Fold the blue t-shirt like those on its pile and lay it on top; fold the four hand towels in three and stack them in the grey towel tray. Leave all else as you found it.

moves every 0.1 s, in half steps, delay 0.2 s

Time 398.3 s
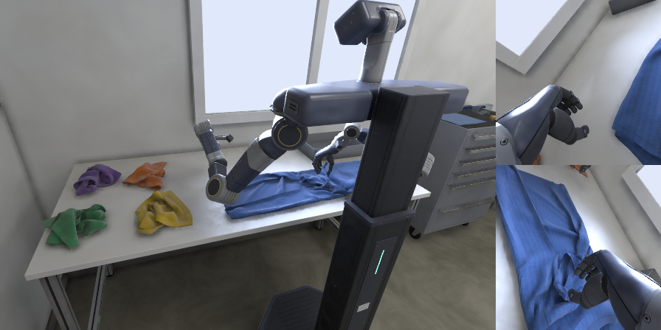C527 R591647531513599493412514546030t515524624i521569625m504569625r488570622l472572609e677618500 L465644538500600503480503402035t515478624i521429625m504428626r488428622l472426609e481622444

R471494538502466502500 L510502480500530500500
R471496536500466502500 L510502480500530500500e488488496
R473498534500466502500 L512502480500532500500
R476500530502464502500 L512502482500532500500
R478504528502466502500 L512502482498532500500
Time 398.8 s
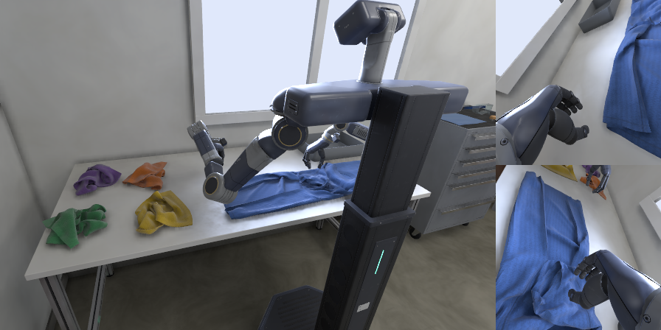C527 R582645542513599498402513514030t515524624i521569625m504569625r488570622l472572609e671612516 L468645533501600503452503412035t515478624i521429625m504428626r488428622l472426609e478619443

R476508530500466502500 L512502480498532500500
R476512528500466500500 L514504480500530500500
R478516524500466500500 L512504482500530500500
R482518520500466502500 L512504484498532500500
R484522516500468502500 L510504488498530502500
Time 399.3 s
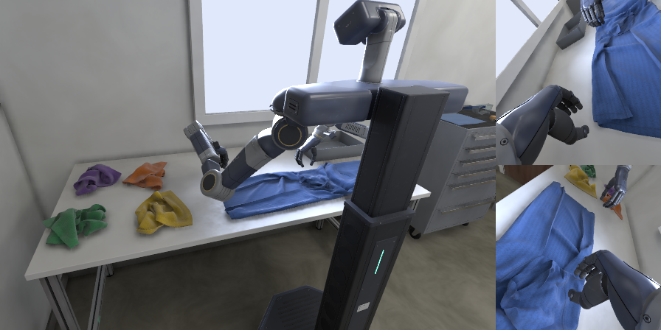C527 R575648550512599502403513481030t515524624i521569625m504569625r488570622l472572609e663608527 L471646528502600502428503431035t515478624i521429625m504428626r488428622l472426609e477617444

R490530510502478500500e478494516 L510504490500522502500
R494536504502488500500 L508504492500516500500
R496536500 L506504494500510500500
R498532498 L504504496500506500500
R500518498
